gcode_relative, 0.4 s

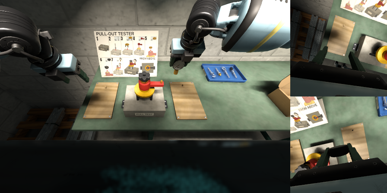R 533 -153 256, 36 0 -93, -1 -100 0, 55. L 429 276 253, 33 3 -94, 8 -100 0, 68. Base. Head 0 53. Camera 126 0 542, 60 0 -80, 0 -100 0

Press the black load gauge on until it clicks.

T1 G91 G1 X-44.8 Y55.7 Z23.5 A0.0 B0.0 C0.0 S44.7
